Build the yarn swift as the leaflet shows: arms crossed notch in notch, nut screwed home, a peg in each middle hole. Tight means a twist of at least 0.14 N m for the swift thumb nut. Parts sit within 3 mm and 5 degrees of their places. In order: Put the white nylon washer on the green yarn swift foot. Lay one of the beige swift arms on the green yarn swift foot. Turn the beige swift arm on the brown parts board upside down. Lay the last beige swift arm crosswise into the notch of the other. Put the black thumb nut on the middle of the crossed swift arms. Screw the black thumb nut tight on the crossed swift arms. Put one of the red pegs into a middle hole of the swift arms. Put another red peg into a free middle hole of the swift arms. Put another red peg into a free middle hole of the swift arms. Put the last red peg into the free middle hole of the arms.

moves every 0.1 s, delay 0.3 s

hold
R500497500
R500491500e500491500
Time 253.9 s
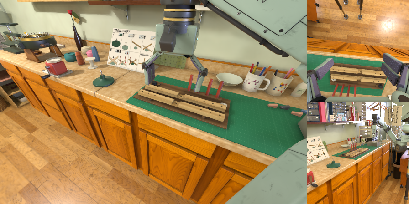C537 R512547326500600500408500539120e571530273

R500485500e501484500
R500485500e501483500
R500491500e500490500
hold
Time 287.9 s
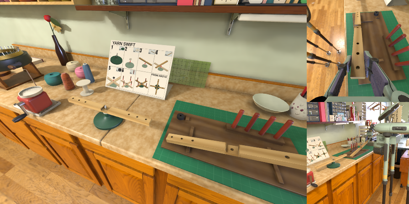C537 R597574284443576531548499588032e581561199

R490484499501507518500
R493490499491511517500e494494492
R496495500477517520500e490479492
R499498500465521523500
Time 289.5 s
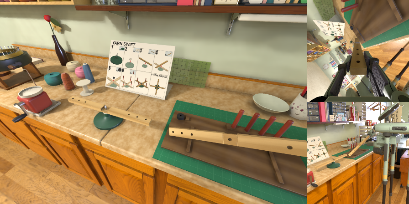C537 R591561283424544547500573431032e574552193

R501503500467516514500e501494505
R505507501476511505500e502497505
R509514500483505494500e503493509
R512520501487499485500e504494511
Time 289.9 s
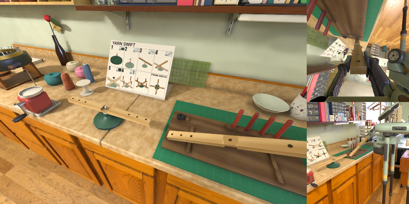C537 R591561283424546546456516412032e573552193

R513525503488497480500e506497511
R513527504488496479500e506501509
R512528505489496478500e505500508
R512529505489496478500e501495507
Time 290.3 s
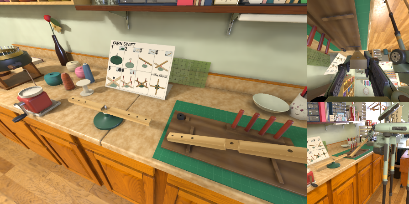C537 R595568283433564538451500413032e575550196

R510529506489496478500e502498506
R509529507489497478500e502499505
R508531507490497477500e501497504
R506530508490496478500e504501505
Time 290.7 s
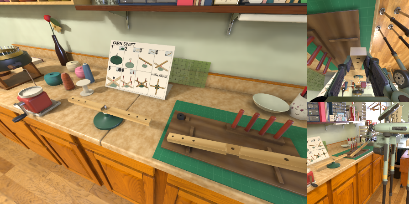C537 R601580285456587522455500411032e577549200

R504529509491496479500e504500506
R504526508493497481500
R503519505496498488500
R502514504498498495500
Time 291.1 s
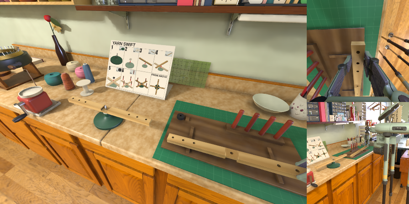C537 R604594289486599506459500409032e578550202

R501510503
R500506501
hold
hold
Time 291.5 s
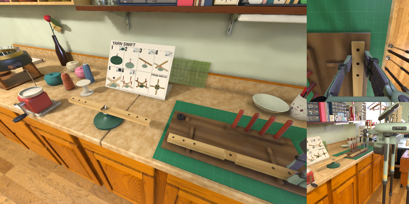C537 R605602291500600500462500408032e579549204

R500500500
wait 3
R500500500500500500520
hold
hold
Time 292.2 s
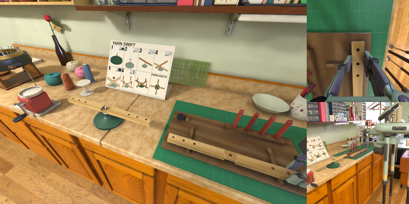C537 R605602291501600500462500407032e579549205

hold
hold
hold
R498501501
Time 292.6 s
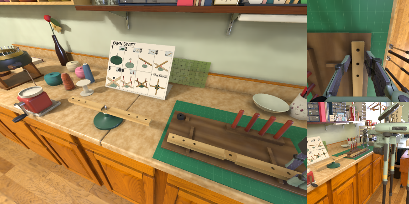C537 R605602291501600500462500407046e579549205

R493502503
R484503507e503504502
R474502511e507511504
R467501513500501501500e507509507
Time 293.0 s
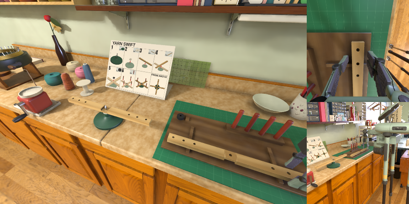C537 R605603291501600500462500408052e579549205

R462500515e504499509
R460500516e503493512
R461501516e503493514
R461501517e509505518
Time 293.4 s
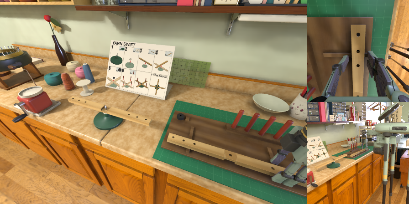C537 R597603295501600500462500408052e581552206

R460501517e511508521
R461501516e508500522
R461501515e504493523
R464502514e504495523
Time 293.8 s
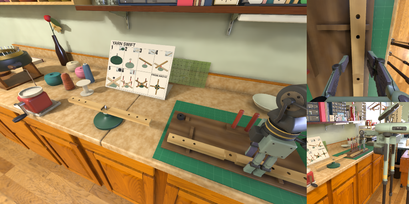C537 R577604303500600500461500408052e584550213

R472504511e507506522
R483504508e509513517
R491505504e506510509
R497504501e502505502
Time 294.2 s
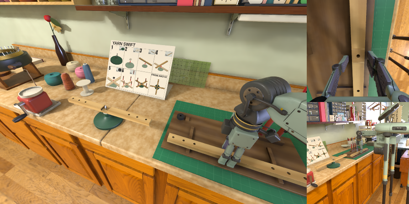C537 R560604310500600500461500408052e586549223

hold
R500500500500500500472
hold
hold
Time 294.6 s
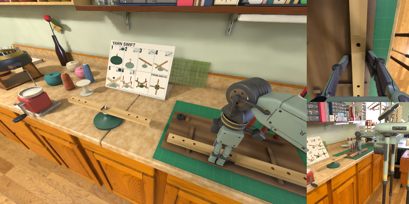C537 R556606312500600500461500408052e589553228

hold
hold
hold
hold
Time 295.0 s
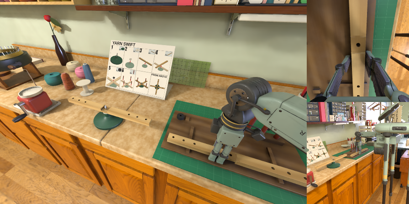C537 R555606312500600500461500408037e589553228

hold
R500500500500500500490
hold
hold
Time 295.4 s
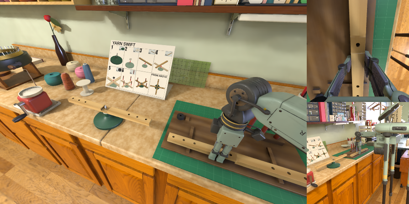C537 R555606312500600500461500408031e589553228

hold
hold
R500493500
R499485501
